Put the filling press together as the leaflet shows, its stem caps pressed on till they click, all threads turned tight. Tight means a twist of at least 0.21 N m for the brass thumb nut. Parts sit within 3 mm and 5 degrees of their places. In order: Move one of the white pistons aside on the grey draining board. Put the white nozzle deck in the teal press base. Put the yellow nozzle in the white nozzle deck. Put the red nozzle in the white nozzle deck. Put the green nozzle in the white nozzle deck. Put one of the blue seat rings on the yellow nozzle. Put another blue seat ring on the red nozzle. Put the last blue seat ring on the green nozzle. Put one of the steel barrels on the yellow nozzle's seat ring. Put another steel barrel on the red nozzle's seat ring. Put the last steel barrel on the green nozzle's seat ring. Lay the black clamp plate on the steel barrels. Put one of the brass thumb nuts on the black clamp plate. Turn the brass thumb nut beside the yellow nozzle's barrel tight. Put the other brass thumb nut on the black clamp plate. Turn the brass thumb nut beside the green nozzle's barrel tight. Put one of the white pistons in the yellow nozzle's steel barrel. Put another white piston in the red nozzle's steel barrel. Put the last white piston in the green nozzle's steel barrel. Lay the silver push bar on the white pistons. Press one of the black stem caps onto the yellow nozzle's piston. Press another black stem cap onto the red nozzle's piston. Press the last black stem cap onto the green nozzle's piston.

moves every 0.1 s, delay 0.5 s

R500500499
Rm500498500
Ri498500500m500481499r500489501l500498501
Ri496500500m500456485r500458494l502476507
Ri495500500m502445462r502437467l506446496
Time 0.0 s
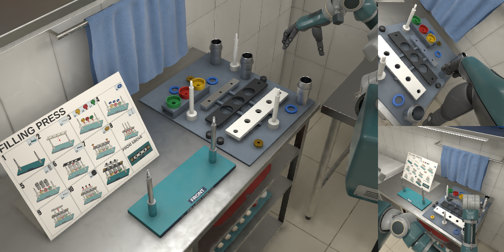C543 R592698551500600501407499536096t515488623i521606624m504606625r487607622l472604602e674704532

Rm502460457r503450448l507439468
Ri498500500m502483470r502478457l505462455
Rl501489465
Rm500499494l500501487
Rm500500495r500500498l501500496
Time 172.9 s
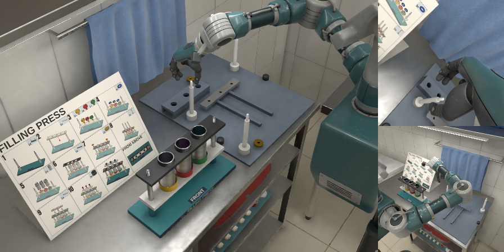C543 R497705524505600508410501543044t515517624i524576625m507576625r490540566l478539560e596661544

R503526550499493501500
R503526549499494501500
R503528548499494501500
R503530546499494501500
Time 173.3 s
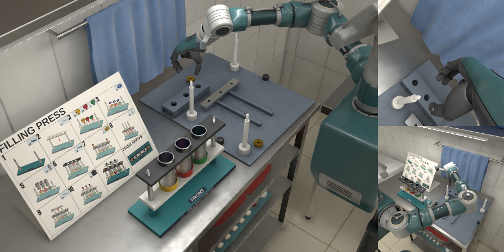C543 R497714546503600504406501533044t515517624i524576625m507576625r490540566l478539560e602669547

R503534541499495501500
R502535534
R501532521
R501524509501499500500
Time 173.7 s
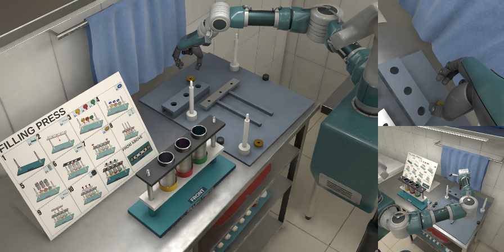C543 R498724565501600502403501525044t515517624i524576625m507576625r490540566l478539560e603675548

R501512501
hold
hold
hold
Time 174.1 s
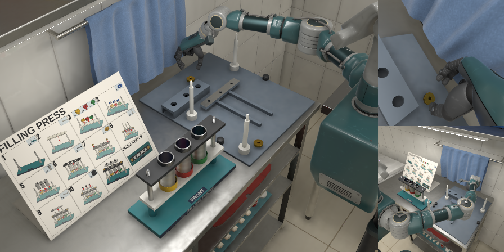C543 R498738584500600499402500518044t515517624i524576625m507576625r490540566l478539560e596685545

hold
hold
hold
hold
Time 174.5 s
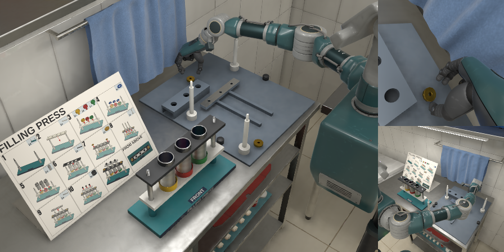C543 R498745586500600500402500517044t515517624i524576625m507576625r490540566l478539560e593688544

R501508497e498502498
R501516496t500503500i500497500m500497500
R502520496t500505500i500495500m500495500
R501518497t500505500i500495500m500495500
R501511498t500504500i500495500m500495500
Rt500504500i500495500m500495500
Rt500504500i500495500m500494500
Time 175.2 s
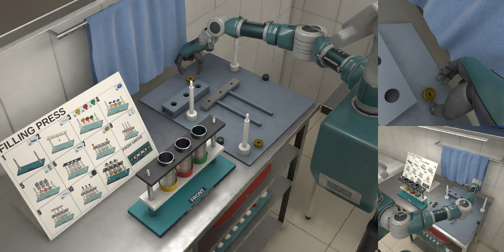C543 R498746586500600500402500518044t515517624i524576625m507576625r490540566l478539560e593688544

Rt500504500i500495500m500494500
Rt500499500i500495500m500499500
Rt500505499i500498500m500498499
Rt501512497i499497498m499495497r500500498l501501498
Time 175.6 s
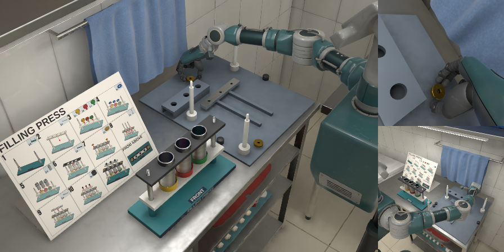C543 R498753586500600500402500518032t515523624i524570625m507570626r490540566l478539560e593692543

Rt501518496i499495498m499493497r500500497
Rt501513497i499495499m500494498r500500497l501500497
Rm500493498r500500497l501500497
R500496498i499494498r500500497
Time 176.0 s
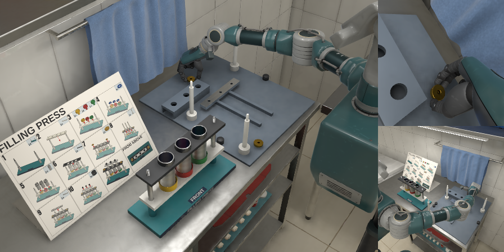C543 R498753586500600500402500518027t515523625i524566626m507566626r490540566l478539560e593692543

R500487498r500500497l500500498
R500474497r500500497l500500498
R500460493500499500500
R499451488500498500500r500501497l500501498e508476505
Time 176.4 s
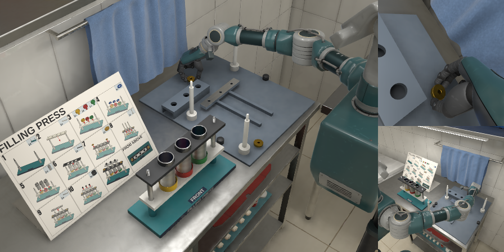C543 R498753586500600500402500518025t515526624i524566625m506566625r490540563l479540558e593692543

R497450478500496500500e508476505
R495453470500494500500t501514497l500501498e506477504
R493459461499492500500t501516496i499493499m500492497r499501499
R492464457499492500500t501517495i499492498m500491496l500501499
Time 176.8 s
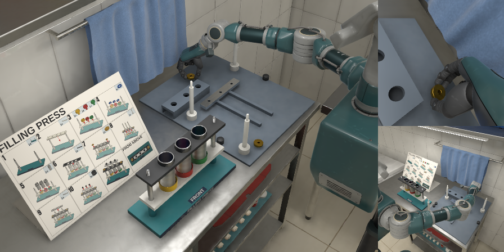C543 R498749586500600500402500518025t515526624i523565625m506566626r490540560l479540554e594690544

R492468453500491500500r500502499
R491470451500490500500
R491471450500489500500m499491497
R491472450499489500500t501515497i499494499m499493498e491487497
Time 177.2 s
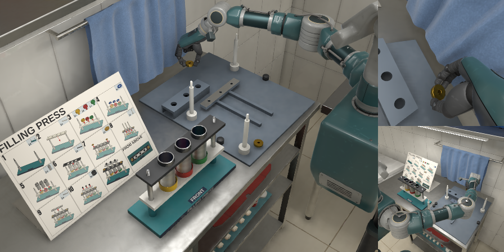C543 R497729578500600500401500512025t515526624i523565625m506566626r490541557l479541552e598680546

R491473450499488499500t500513497i499495499e489485495
R491473450500488499500t500514496i499494498m500492497
R491474449500488500500t501516496i499492498m500491497
R491476448499488500500t501517496
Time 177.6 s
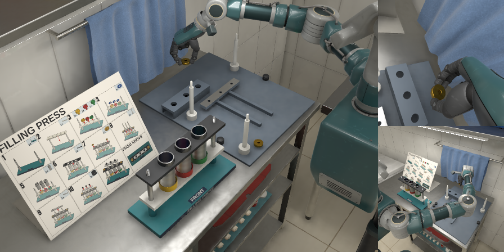C543 R494714557500600501400500497024t515526624i523565625m506566625r490543556l478542551e599673546

R491479447499487500500
R490481447500487500500t501517495
R491485445500487500500e478491489
R490488444500487500500e479493488
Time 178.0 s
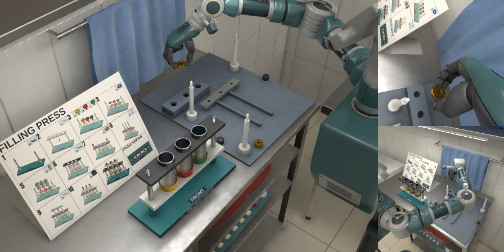C543 R491704539500600501402501482025t515526624i523565625m506566626r490543556l478542551e595668545

R490493444500488500500e476495486
R490498444500488500500t501514497i499493498e476498485
R491501444500488500500t501511497i500494498m500493497e476499484
R491503444499488500500
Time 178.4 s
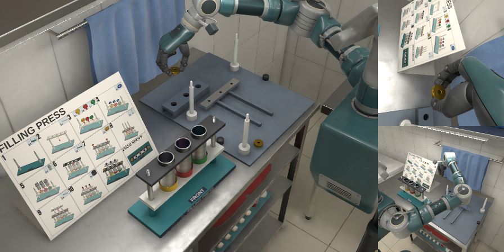C543 R487694514500600500407500462024t515526624i523565626m506566626r490543556l478542551e586663540

R490506443499489500500t501514496i499494498m500492497
R490509444500490500500t501513497i499496499m500494498
R491510444500491500500e473504476
R491510445500491500500e474502474
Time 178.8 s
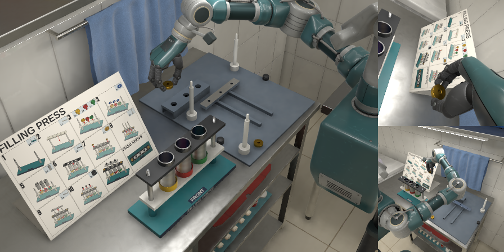C543 R484692494500600501415501448025t515526624i523565626m506566626r490543556l478542551e578661535

R491509445500492501500i499495499e474502472
R491509445500493501500e475501470
R491509446500494501500e478492468
R491509450500496500500e481491468
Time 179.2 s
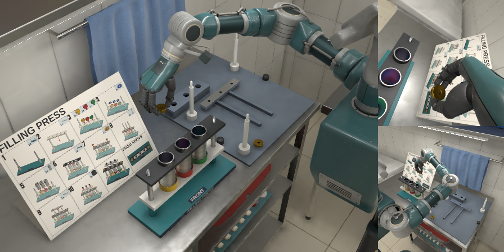C543 R480694471501600500424501435025t515525624i524565625m506566625r490543556l478542551e567662527

R494509461500498500500i499494498m500493497
R497509473t501512497
R499506488m500493498
R500502497i500495499
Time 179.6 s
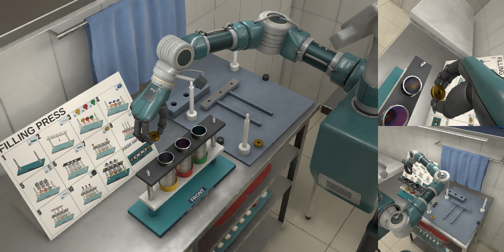C543 R477698448500600500433500426025t515526624i523565625m506566626r490543556l478542551e556663515

R501500500
hold
hold
hold
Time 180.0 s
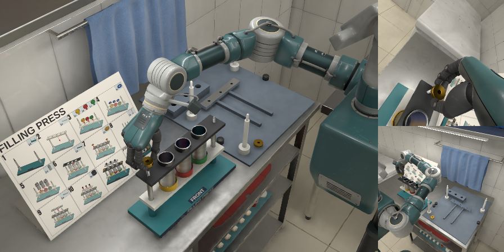C543 R474703430501600500436501423025t515525624i523565625m506566625r490543556l478542551e550661503

hold
R502500501
hold
hold
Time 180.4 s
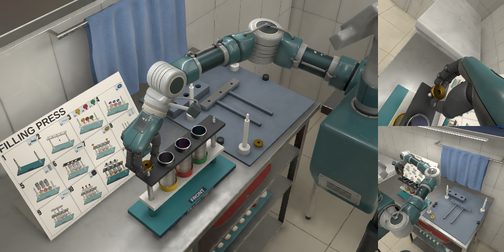C543 R474703430501600500436501424025t515526624i524565625m507566626r490543556l478542551e550661504

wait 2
R501501498
R501503497t502512497
R501504497
R501504499
R501505500
R501505500
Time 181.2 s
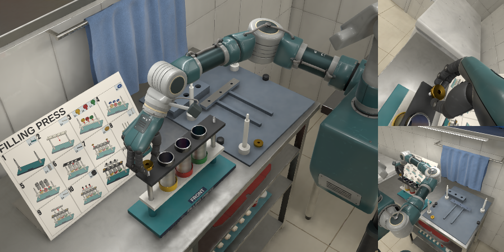C543 R474703431501600500436500424025t515526624i524565625m507566626r490543556l478542551e550661504

R501504499
R501504499
R501505499
R501504500
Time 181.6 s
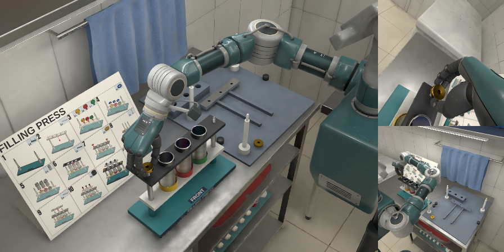C543 R474705430501600500436501424025t515526624i524565625m507566626r490543556l478542551e550662504

R501502500
hold
hold
hold
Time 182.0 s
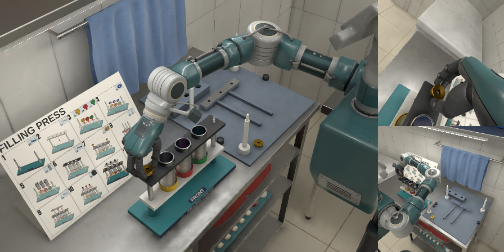C543 R474707430501600500436500424025t516526624i524565625m507566626r490543556l478542551e549663504

Rt501509498i499496499m500495498
Rt500503500i500499500m500498500
Rt500499500i500501500m500501500
Rt500499500i500501500m500501500
R501501499t500498500i500502500m500502500
Rt500498500i500503500m500503500
Rt500495500i500507500m500507500r500499501l500499501
Rt500497500r500497503l500498504
Rt500499500m500503500r500498506l500499503
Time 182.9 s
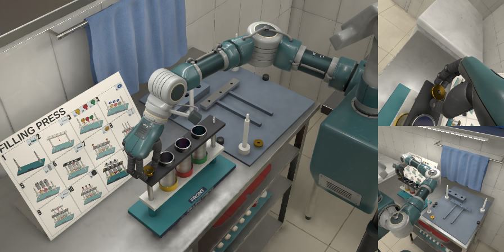C543 R474708430500600500436500424028t516524624i524566626m507567626r490543556l478542551e549664504

Ri500501500r500499504l501499505
R500499499r500500503
R497500495m499500499r500500502l501499504
R494500490r500500502l500500502
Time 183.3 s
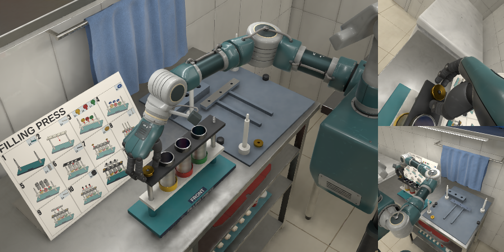C543 R474709430501600500436500424036t515520624i524571626m507572626r490542557l478541552e549664504

R497500487r500500502l500500502
R502500485r500500502
R501500484t500508499r500500502
R497500483t501511499e495498488
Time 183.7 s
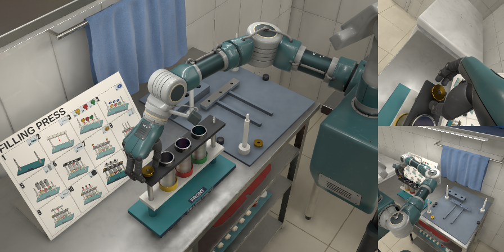C543 R473709429501600500436500424039t515520624i524574626m507574626r490540562l479539558e549664503

R491500486500500501500t500514499e494498486
R486500492t498515499
R484500500t495512499
R485500506t494507499
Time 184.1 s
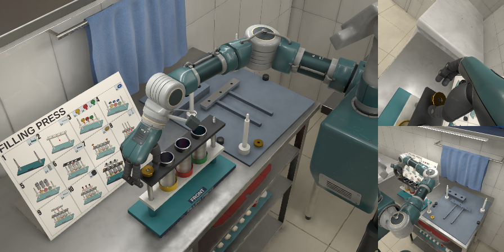C543 R473709426501600500436501424047t515512625i524574626m506574625r490540565l479539559e548664500

R491500511t495501499
R497499513t498497500
R503499514t499494501
R508499512t500491501
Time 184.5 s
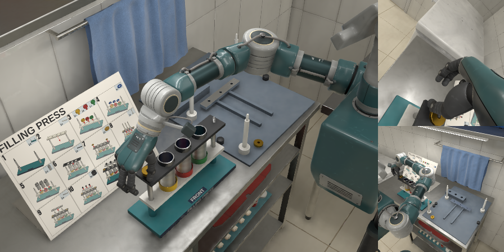C543 R470709420500600500436500423034t519525624i524574626m506574625r490540566l479539560e545664495

R513500509t501488502
R517500505t504486502
R518500498t506486502
R517500490t510489502
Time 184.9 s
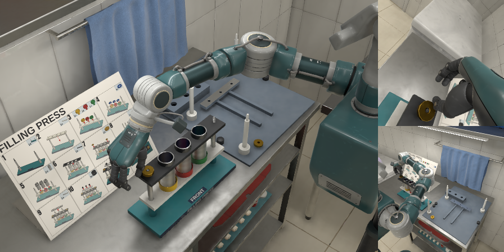C543 R466709425500600500436500424028t513531623i524574626m506574625r490540566l479539560e545665495

R511499485t510496501
R505499483t509502501e498495493
R497500485t504505500
R492500488t501507500
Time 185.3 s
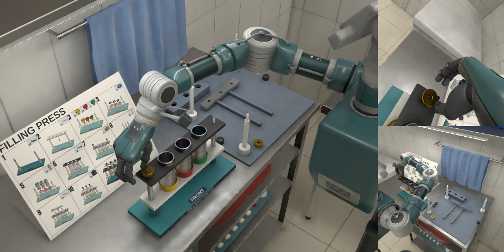C543 R469709429500600500435500424038t508521624i524574626m506574625r490540566l479539560e547665500

R489500492t498508499
R487500498t496508499
R487500505t494506499
R489500510t492505499
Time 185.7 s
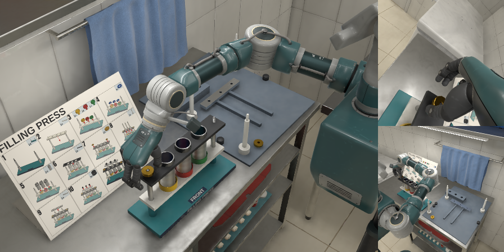C543 R473709424500600500436500423047t519512625i524574626m506574625r490540566l479539560e547664500

R494500515t490501500
R500500517t490497500
R507500516t492493501
R512501512t495490501
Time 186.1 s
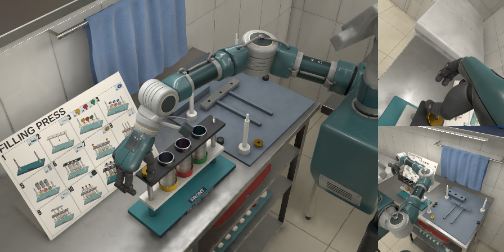C543 R468709420501600500436500424039t524520624i524574626m506574625r490540566l479539560e545664494

R516501506t499487502
R518501500t502487502
R516500493t506490502e504495507
R513499487t509495501
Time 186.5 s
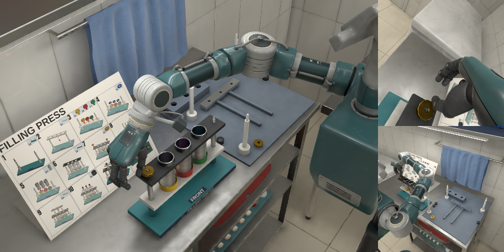C543 R465709425500600500435500424029t513530623i524574626m506574625r490540566l479539560e545666494

R507499484t510500501
R501500483t510505501
R494500485t508510500
R489500489t504513500
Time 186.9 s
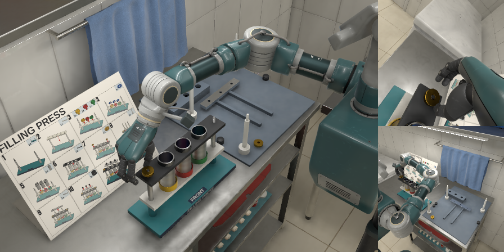C543 R471709428500600500435500424042t506517624i524574626m506574625r490540566l479539560e547665500

R486500495t500514499
R485500502t496512499
R488500509t494508499
R494500514t493503499
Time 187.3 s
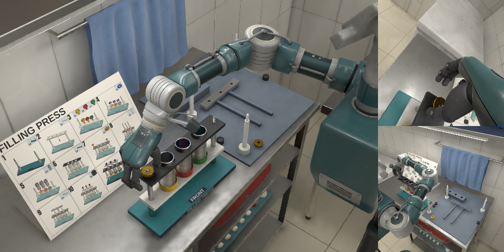C543 R473709423500600500436500424051t517508625i524574626m506574625r490540566l479539560e547664499

R501500515t493499500
R506500515t494495500
R511500512t495491501e506498515
R515500508t498487502e507496515
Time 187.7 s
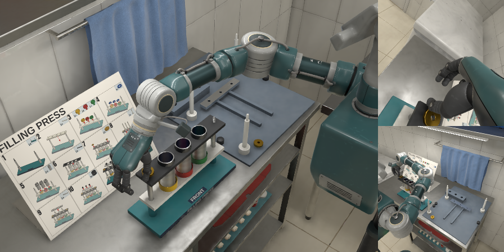C543 R466709422500600500436500424033t520526624i524574626m506574625r490540566l479539560e544665493

R518500501t501484503e506496512
R518501495t505484503
R515500487t509489502
R509500483t511496501
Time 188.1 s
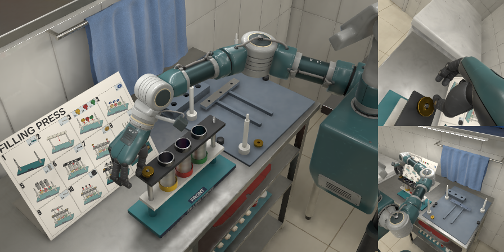C543 R467709427500600500435500424026t512533621i524574626m506574625r490540566l479539560e546666497

R501500482t510502501
R495500485t506507500
R490500490t502510500
R487500495t499510499
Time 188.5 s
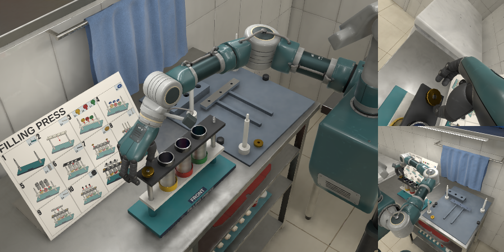C543 R472709428500600500435500424044t507514624i524574626m506574625r490540566l479539560e548664501

R486500502t496509499
R488500508t494508499
R492500513t492505500
R497500516t490500500
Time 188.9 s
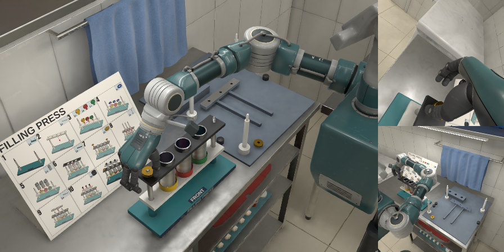C543 R472709422500600500436500423048t521511625i524574626m506574625r490540566l479539560e546664498

R504500516t490496500
R510500515t491492501e506496515
R515500509t495488502e507496516
R517500503t500486502e506496513
